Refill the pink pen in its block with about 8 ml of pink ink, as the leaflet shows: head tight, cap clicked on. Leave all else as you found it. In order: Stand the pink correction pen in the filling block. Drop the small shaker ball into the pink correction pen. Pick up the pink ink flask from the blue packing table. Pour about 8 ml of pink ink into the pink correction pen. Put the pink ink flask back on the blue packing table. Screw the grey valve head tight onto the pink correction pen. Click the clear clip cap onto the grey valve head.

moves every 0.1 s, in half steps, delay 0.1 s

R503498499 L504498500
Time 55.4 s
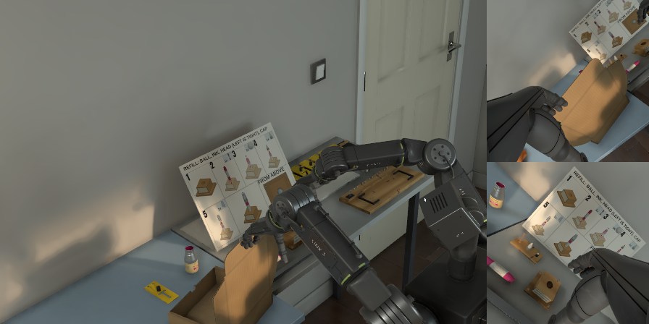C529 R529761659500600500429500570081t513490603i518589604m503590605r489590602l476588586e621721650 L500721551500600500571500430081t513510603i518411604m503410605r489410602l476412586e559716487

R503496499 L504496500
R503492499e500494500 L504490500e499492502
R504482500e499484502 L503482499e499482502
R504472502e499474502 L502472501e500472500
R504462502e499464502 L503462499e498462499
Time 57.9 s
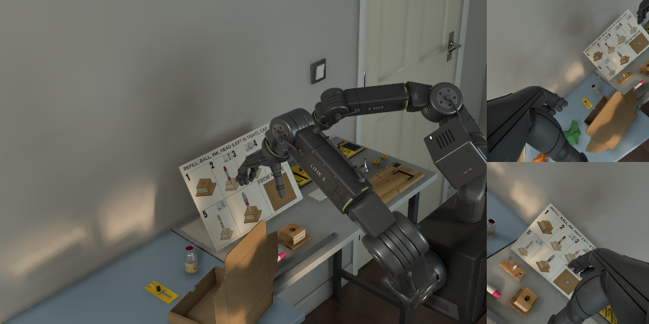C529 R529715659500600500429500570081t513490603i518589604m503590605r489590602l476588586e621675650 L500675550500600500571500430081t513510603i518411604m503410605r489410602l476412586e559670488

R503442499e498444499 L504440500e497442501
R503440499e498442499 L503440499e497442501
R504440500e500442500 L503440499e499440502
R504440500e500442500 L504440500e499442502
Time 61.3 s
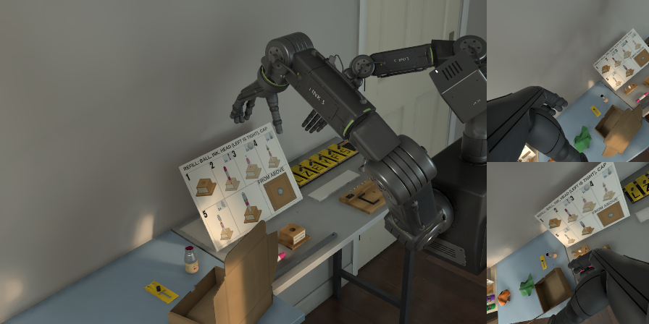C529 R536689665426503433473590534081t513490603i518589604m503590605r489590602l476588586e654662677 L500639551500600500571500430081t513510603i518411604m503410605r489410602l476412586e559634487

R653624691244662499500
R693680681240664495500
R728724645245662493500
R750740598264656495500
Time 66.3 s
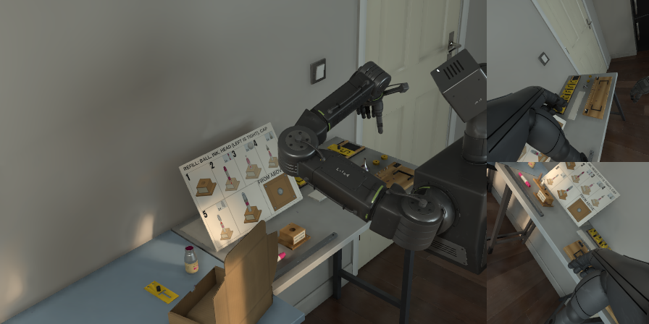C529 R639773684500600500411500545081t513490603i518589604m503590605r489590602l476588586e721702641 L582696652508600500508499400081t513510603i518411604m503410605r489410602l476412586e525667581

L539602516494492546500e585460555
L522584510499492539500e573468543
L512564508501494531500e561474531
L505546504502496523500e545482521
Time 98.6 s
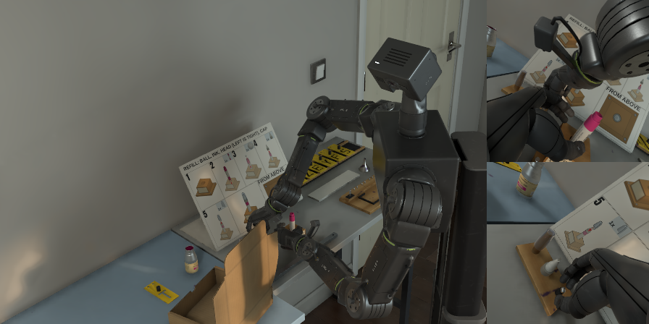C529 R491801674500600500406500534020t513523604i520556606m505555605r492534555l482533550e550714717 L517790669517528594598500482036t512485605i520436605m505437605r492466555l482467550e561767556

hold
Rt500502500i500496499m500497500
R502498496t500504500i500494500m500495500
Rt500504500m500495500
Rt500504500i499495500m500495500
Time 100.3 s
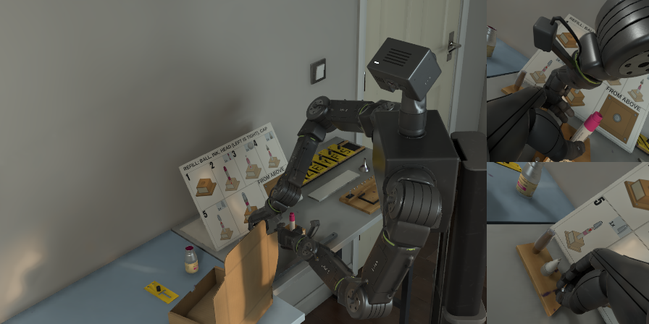C529 R491801673500600500406500534002t513531604i520546606m506545605r492534552l482533547e549714717 L517790669517528594598500482036t512485605i520436605m505437605r492466555l482467550e561767556

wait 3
R504494497
R504490497
R504478497e498484504
R504462497
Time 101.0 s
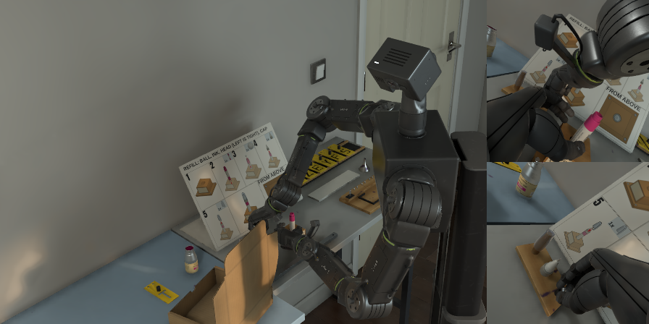C529 R491799673500600500406500534001t513531604i520544606m506545605r492534552l482533547e550713717 L517790669517528594598500482036t512485605i520436605m505437605r492466555l482467550e561767556

R507440499500496500500
R513422500500492500500
R524406500500486500500
R535402501500480500500
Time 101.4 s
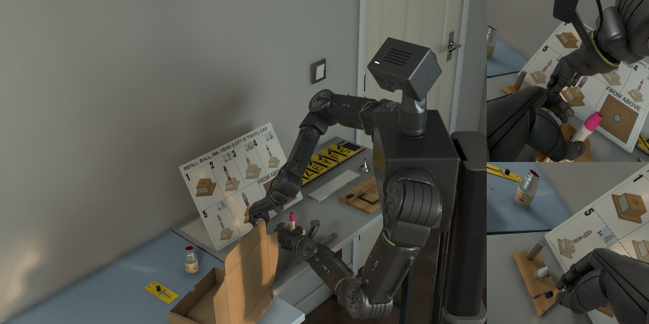C529 R493787674499600500404499529001t513531604i520544606m506544605r492534552l482533547e553707721 L517790669517528594598500482036t512485605i520436605m505437605r492466555l482467550e561767556

R556410504500474500500
R574428506500470500500
R592452506500468500500
R602476508500468500500
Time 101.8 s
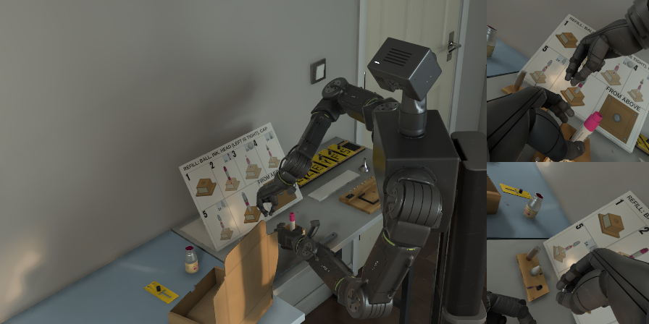C529 R503776675499600500401499516001t513531604i520544606m506544605r492534552l482533547e567702727 L517790669517528594598500482036t512485605i520436605m505437605r492466555l482467550e561767556

R600496507501470498500
R590508507501476498500
R561514502501484498500
R535514501
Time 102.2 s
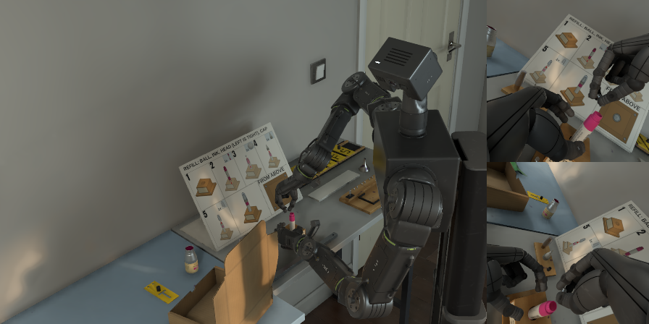C529 R517776676499600500400499502001t513531604i520544606m506544605r492534552l482533547e581700730 L517790669517528594598500482036t512485605i520436605m505437605r492466555l482467550e561767556

R514510498498496499500
R505506498
hold
hold
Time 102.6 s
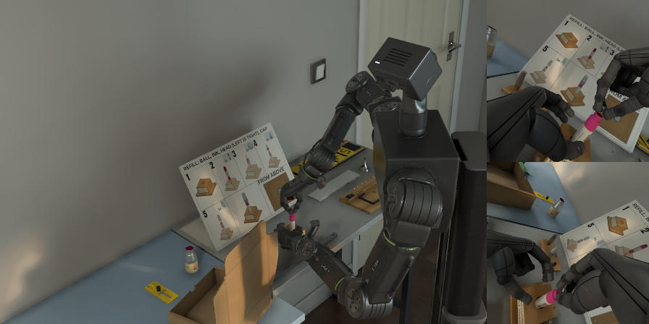C529 R518778676500600500400500500001t513531604i520544606m506544605r492534552l482533547e582700730 L517790669517528594598500482036t512485605i520436605m505437605r492466555l482467550e561767556

hold
hold
R503498499
R504500502
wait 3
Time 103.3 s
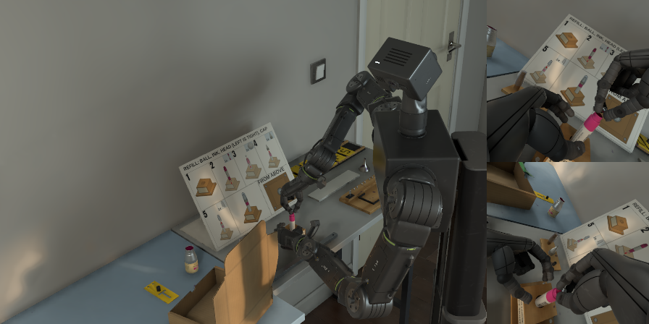C529 R519778677500600500400500500001t513531604i520544606m506544605r492534552l482533547e583700731 L517790669517528594598500482036t512485605i520436605m505437605r492466555l482467550e561767556

hold
hold
Rt500501500i500501500m500502500r500500501
Rt500497500i501506500m500506500r500500502l501500501
Rt500495501i501508500m500509501r500499502l500500501
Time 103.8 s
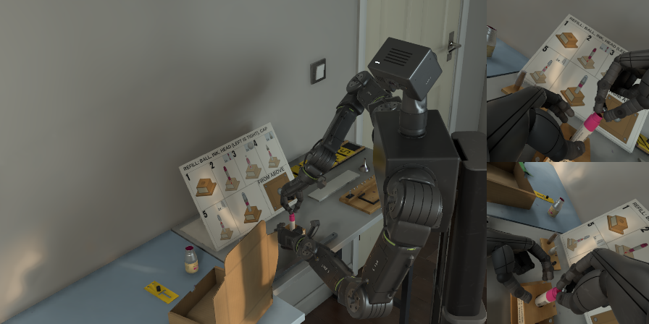C529 R519778677500600500400500500003t513530604i520546606m506546604r492534553l482533547e583700731 L517790669517528594598500482036t512485605i520436605m505437605r492466555l482467550e561767556

Ri500508500r500500502l500500501
Rr500500502l500500501
Rl500500501
Rl500500501
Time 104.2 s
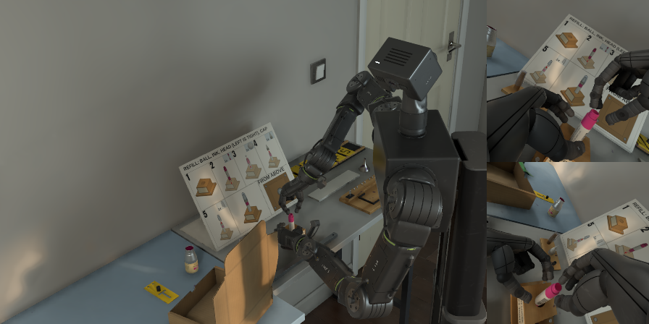C529 R519778677500600500400500500015t513526605i520553606m506553606r492534555l482533549e583700731 L517790669517528594598500482036t512485605i520436605m505437605r492466555l482467550e561767556

hold
hold
Rl501500501
hold
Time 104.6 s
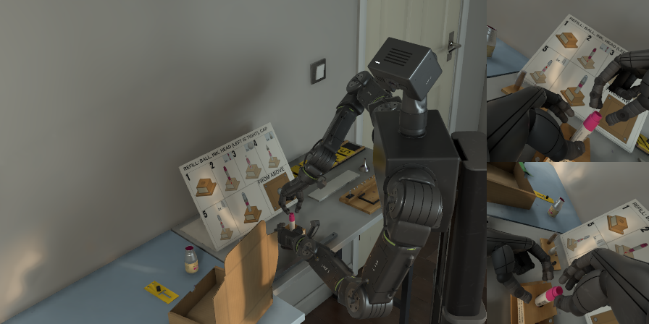C529 R519778677500600500400500500016t513525605i520554606m506553606r492534555l482533550e583700731 L517790669517528594598500482036t512485605i520436605m505437605r492466555l482467550e561767556

R502496496
hold
hold
hold
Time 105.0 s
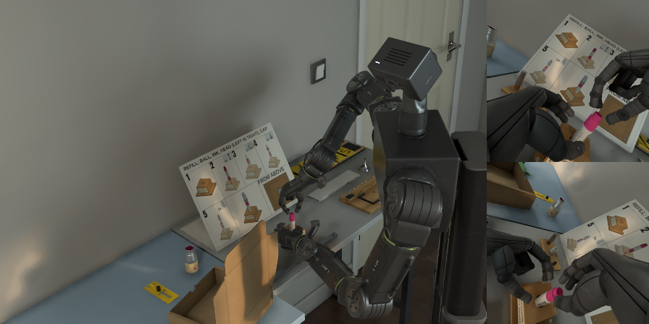C529 R519778676500600500400500500016t513525605i520554606m506553606r492534555l483533550e583700731 L517790669517528594598500482036t512485605i520436605m505437605r492466555l482467550e561767556

hold
Rt500499500i500502500m500501500
Rt500491501i500510502m500506501r500499504l500499501
Rt500479501i499523502m499517502r499501521l501497511
Rt500470499i498527499m498526501r497523542l499507531
Rt500473497i498524496m498527499r497546541l495535538
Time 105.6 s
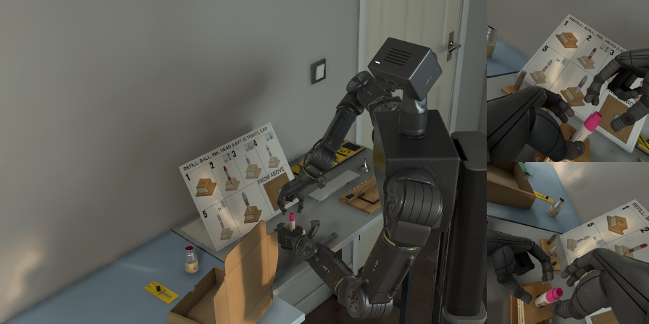C529 R519778676500600500400500500054t513506606i519575608m505570608r491536580l483530565e583700731 L517790669517528594598500482036t512485605i520436605m505437605r492466555l482467550e561767556

Rm499519498r499553522l493556522
Rm499510498r500530505l493545503
Rr501514498l499521495
Rr500506499l500507497
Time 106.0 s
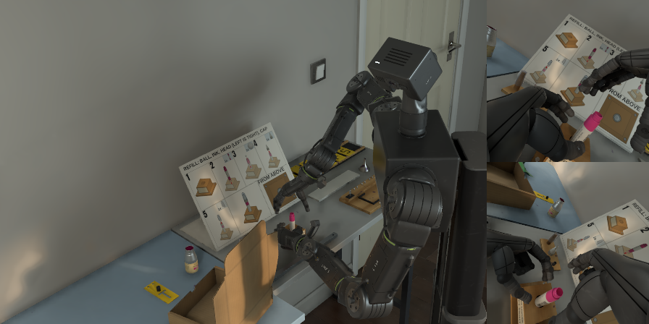C529 R519778676500600500400500500081t512490603i518589604m503589605r490585603l475585587e583700731 L517790669517528594598500482036t512485605i520436605m505437605r492466555l482467550e561767556

Rr500505499l501503498
R492494494502502501500t500510501i499491501m500494500r500495499l500498501 L500496491500498500500t500504500i500496500m500496500
R474484485502504501500m500489500r500489500l501492504 L499494479
R445480472500510500500t500508501i500492501m500488500r500489500l500495502e426502488 L500486458493494501500
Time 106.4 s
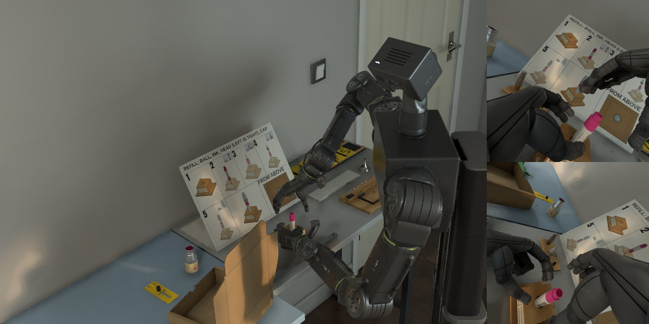C529 R517777676500600500400500501073t513497604i517582605m503583605r490583602l477582589e581700730 L517790668517528595598500483041t512487605i520434605m505434605r492466555l482467550e561767555

R414480457500518500500t500506500i500494500m500495500r500495500l500495502 L503474433486492502500
R392484447500528500500t500503500i500498500m500501500r500497500 L509464409479488503500e478492406
R380488441500534500500t500505500i500498500m501500500 L515458397477486502500e480486396
R376492440502538501500t500501500i500499500m500497500 L516458399477486502500
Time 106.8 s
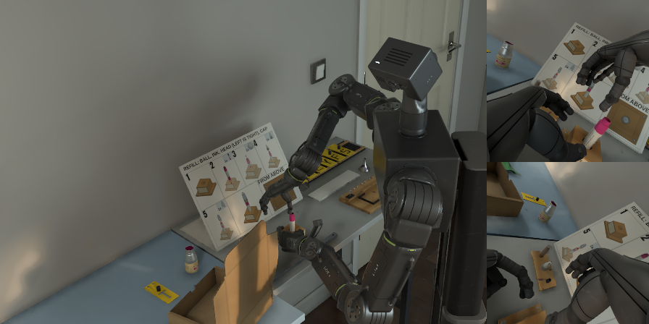C529 R499775668501600500401501516062t513503604i517577605m504578605r490576602l477575592e562701726 L517785654510539592599500490043t512488605i520433605m505433605r492466555l482467550e558766542

R376496440502538501500t500504500i500497500m500498500 L517462413479488501500
R376498440501538503500t500499500i500499500m500498500 L515472436484492501500
R377500438499536502500t500499500e384516408 L511482463
R376500440499534502500e394514402
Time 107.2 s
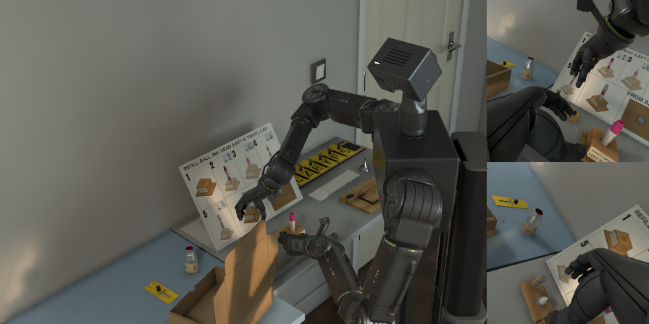C529 R482775660501600500406500534060t513504604i517575605m504576605r490576602l477575592e541704713 L519781645505546588600500494043t512488605i520433605m505433605r492466555l482467550e558764531

R376502440499532502500e402514394
R376504440501530503500e411518388
R376506440501528503500e421522381
R376510440501524503500e431524375
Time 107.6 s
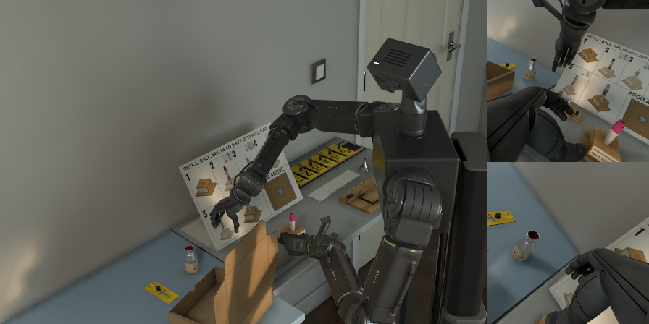C529 R461776651501600500413501549060t513503604i517576605m504576605r490576602l477575592e526706696 L519781644505547588600500494043t512488605i520433605m505433605r492466555l482467550e558764531

R378512440501522503500e437526362
R387514445501518503500
R402510454501516503500
R431508468
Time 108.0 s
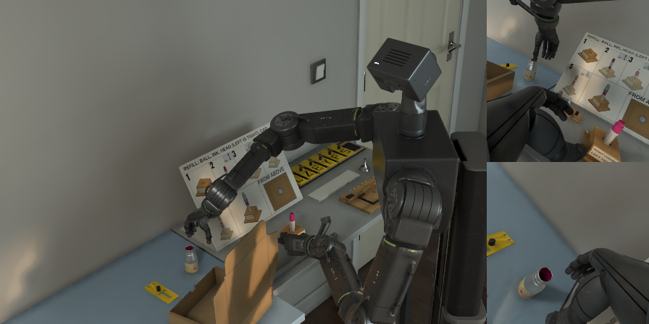C529 R442778642501600500419501559060t513503604i517576605m504576605r490576602l477575592e517710675 L519781644505547588600500494043t512488605i520433605m505433605r492466555l482467550e558764531

R462504482500506504500
hold
hold
hold
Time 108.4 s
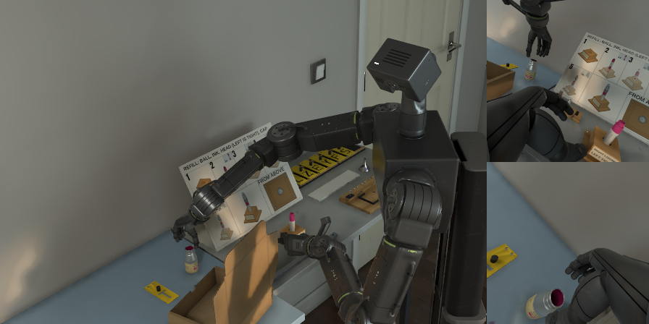C529 R437778639500600500421500561060t513503604i517576605m504576605r490576602l477575592e516711668 L519781644505547588600500494043t512488605i520433605m505433605r492466555l482467550e558764531

R502500501500500500500
hold
hold
hold
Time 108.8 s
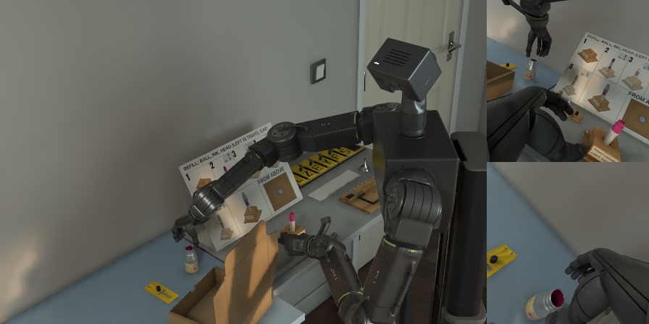C529 R437779639500600500421500561060t513503604i517576605m504576605r490576602l477575592e516711667 L519781644505547588600500494043t512488605i520433605m505433605r492466555l482467550e558764531

hold
hold
R503498504 L502500501
L501500503
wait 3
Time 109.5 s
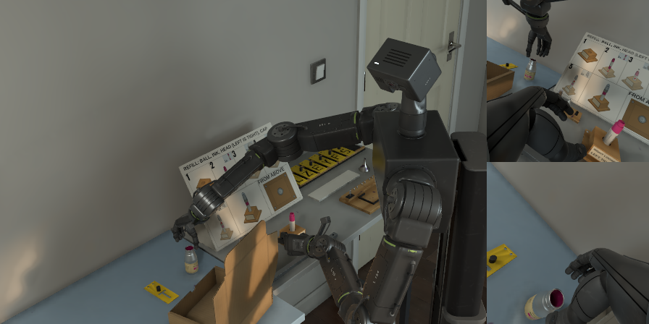C529 R437779640500600500421500561060t513503604i517576605m504576605r490576602l477575592e516711668 L519781644505547588600500494043t512488605i520433605m505433605r492466555l482467550e558764531

hold
R504508500t500505500i500495500m500495500r500496500l500497500
R506522501l500497500
R508538502t500502500i500499500m500499500r500495500
R507550503t500504500i500498500m500499500l499501499
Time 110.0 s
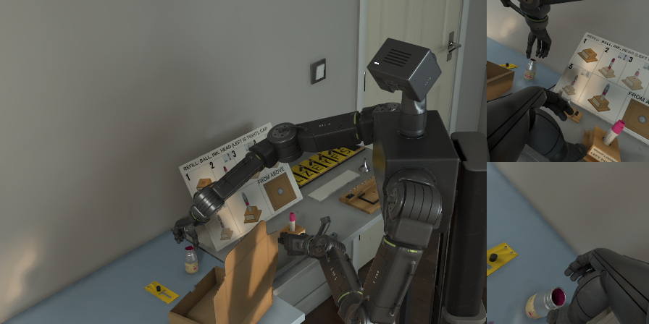C529 R438782640500600500421500561052t513507604i517572605m504572605r490572602l478570593e516713667 L519781644505547588600500494043t512488605i520433605m505433605r492466555l482467550e558764531

R507556503t500502500m500498500l499504499
R506560501t500504500m500498500l499503499
R504552500t500499500l500499500
R503542499t500499500l499502499
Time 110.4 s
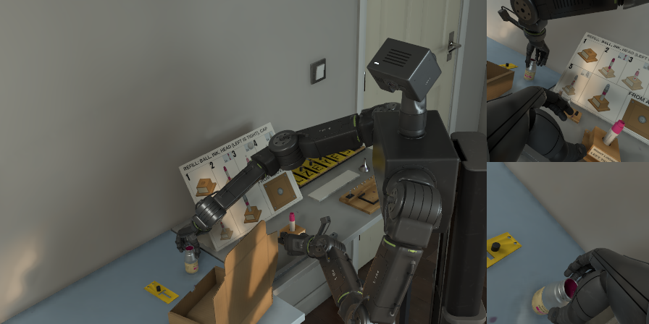C529 R438791640500600500421500561048t513510604i517570605m504570605r490570602l478569593e517718664 L519781644505547588600500494043t512488605i520433605m505433605r492466555l482467550e558764531

R503526499l499503499
hold
hold
R504500500
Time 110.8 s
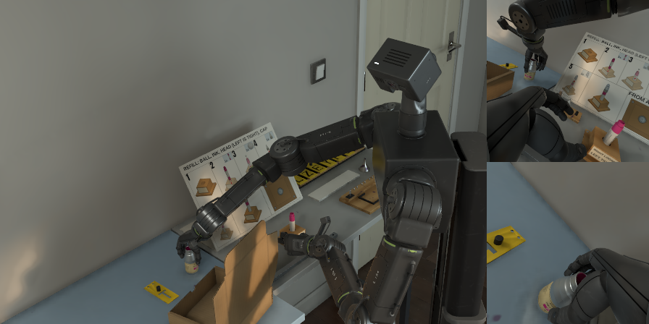C529 R438794640500600500421500561049t513509604i517570605m504570605r490570602l478569593e518721662 L519781644505547588600500494043t512488605i520433605m505433605r492466555l482467550e558764531

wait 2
Rt500503500i500497500m500497500r500497500l499504498
Rt500505500i500495500m500495500r500495500l499502498
Rt500505500i500495500m500495500r500495500
Rt500505500i500495500m500495500r500495500l500500499
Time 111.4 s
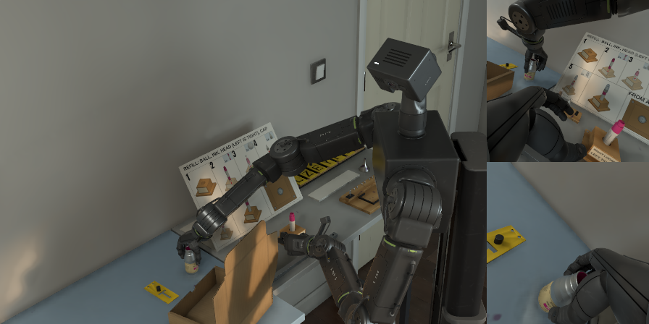C529 R438794640500600500421500561042t513512604i517566605m504567605r490567602l477570593e518721662 L519781644505547588600500494043t512488605i520433605m505433605r492466555l482467550e558764531

Rt500504500i500495500m500495500r500495500l500497500
Rt500504500i500495500m500495500r500495500l500495500
Rt500499500i500501500m500495500r500495500
Rt500506499i500497499m500499499r500496500l500494500
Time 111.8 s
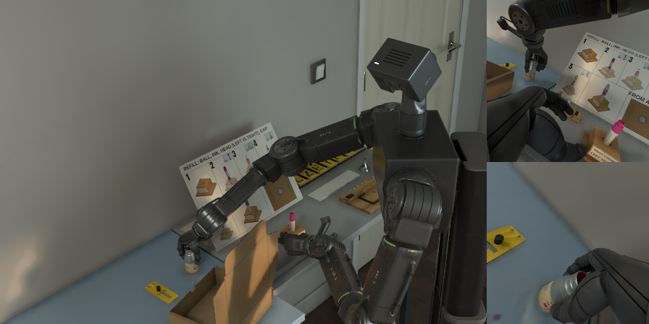C529 R438794640500600500421500561036t513513605i517563605m504561606r490560602l477566592e518721662 L519781644505547588600500494043t512488605i520433605m505433605r492466555l482467550e558764531

Rt501517497i500492499m500497499l500493500
Rt502527493i500487497m500495498
Rt502527493i500486497m500493498
Rt502523494m500491498r500498500l500498500
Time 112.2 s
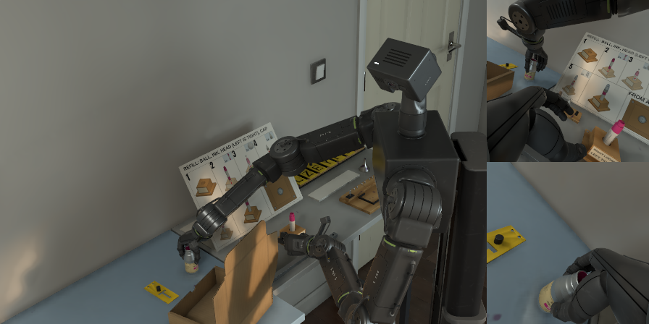C529 R438794640500600500421500561033t513517604i518562605m503563605r490557602l477559592e518721662 L519781644505547588600500494043t512488605i520433605m505433605r492466555l482467550e558764531

Rt501517496i499488498m500492498l500498500
hold
hold
R502482501t502518496
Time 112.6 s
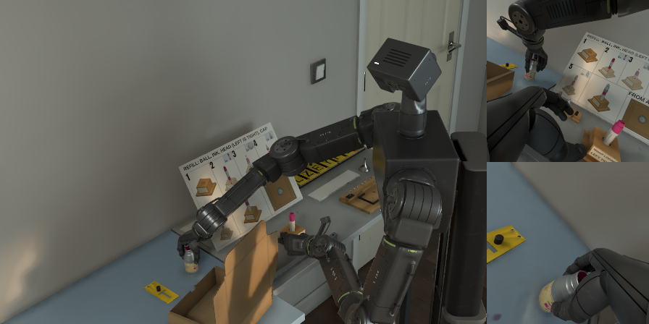C529 R438794640500600500421500561033t513517604i518562606m503562606r490556602l477557592e518721662 L519781644505547588600500494043t512488605i520433605m505433605r492466555l482467550e558764531

R504462500e494474517
R510436502497498501500e491458542
R521420508494494504500
R542422518489486506500t501521495i500486497m501492498
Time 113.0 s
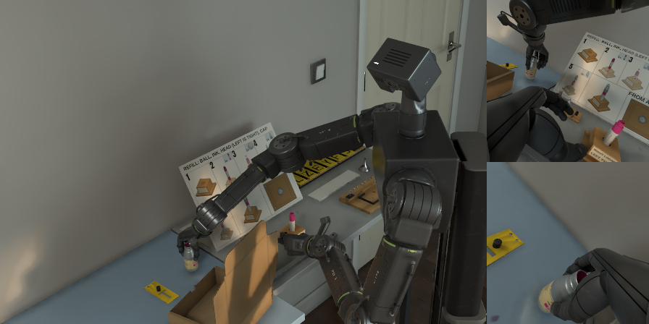C529 R439789640499600500420500561033t513517605i518562606m503562606r490556602l477557592e517715668 L519781644505547588600500494043t512488605i520433605m505433605r492466555l482467550e558764531

R565432526482478509500t501524493i500485496m501491497
R583448535477472511500t502526492i499484496m500490497
R591460536474468512500m500490497
R594470535473466511500e575480632
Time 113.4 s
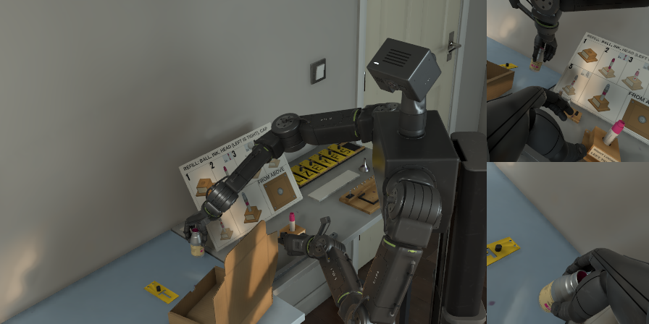C529 R448778644494599490414500551033t513517604i518562605m503562605r490556602l477557592e524710690 L519781644505547588600500494043t512488605i520433605m505433605r492466555l482467550e558764531

R595476533473466511500
R593480533473466511500
R593484533473466511500
R591486532472466513500
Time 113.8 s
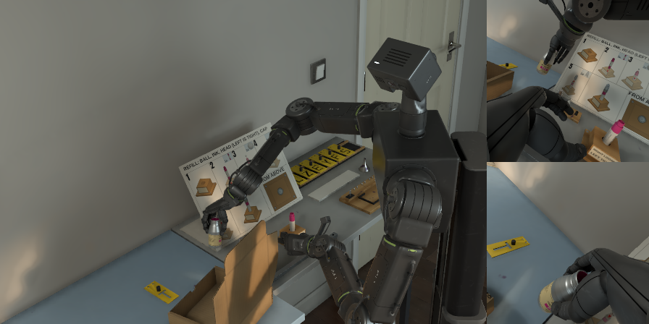C529 R462775649491596475406500534033t513517604i517562605m503562605r490556602l477557592e537708709 L519781644505547588600500494043t512488605i520433605m505433605r492466555l482467550e558764531

R591488532472468513500
R588490533472466513500
R588492533472466513500
R588494533472466513500
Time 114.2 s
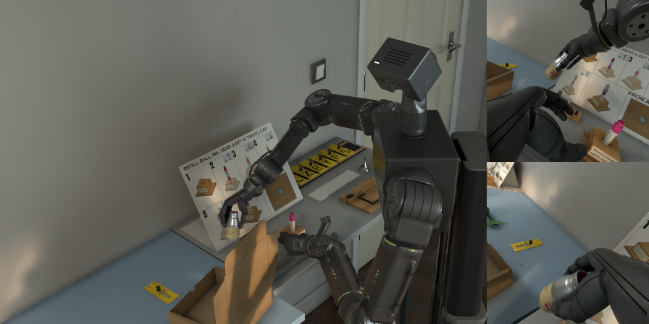C529 R476773654490591459402496517033t513517604i517562605m503562605r490556602l477557592e554707721 L519781644505547588600500494043t512488605i520433605m505433605r492466555l482467550e558764531

R588496533472468513500
R593498533472468513500
R593498533469472514500
R584500528472480513500
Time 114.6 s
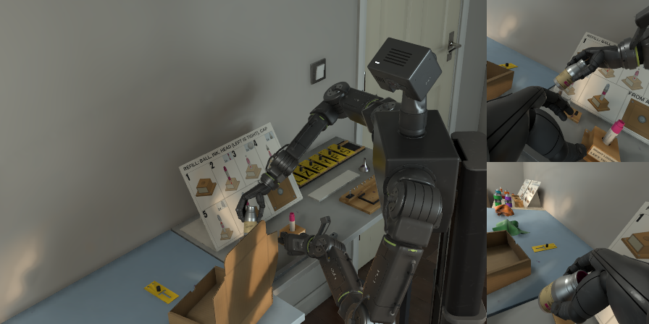C529 R490772659492583444400491501033t513517604i517562605m503562605r490556602l477557592e569705727 L519781644505547588600500494043t512488605i520433605m505433605r492466555l482467550e558764531

R573504523474488512500
R564506519478494509500
R559506516479498508500
R551506513481504507500t501522494i500486497m501491498
